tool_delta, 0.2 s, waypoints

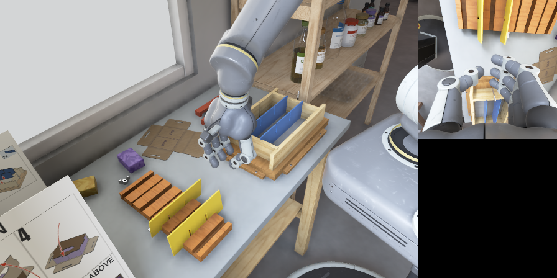R 13 530 586, -9 99 10, -75 -13 65, 12, tips 0 -19 176, 30 16 178, 0 16 178, -30 17 178. Camera 675, -4 62 78, 100 6 0

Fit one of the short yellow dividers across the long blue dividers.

R600496497493499500499t500500500i500500500m500500500r500500500
